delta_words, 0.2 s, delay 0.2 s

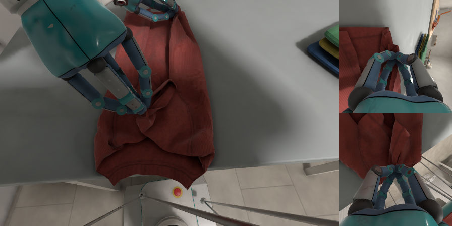R -43 173 114, 43 88 -23, 36 -40 -84, 0, tips 0 -8 123, 6 0 124, 0 5 124, -6 0 122. L 3 192 395, 84 51 16, 29 -69 66, 1, tips 0 7 124, 8 0 123, 0 -7 123, -8 0 124. Base. Head -8 60. Camera 236, 0 87 50, 100 0 0

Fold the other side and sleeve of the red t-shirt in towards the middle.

R left 1 down 2 tipaway 0t500527478i463500462m500462461r533500468 L left 1 tipaway 0 close 1t500470476i463500466m500537466r539500463 B500500500 E500499
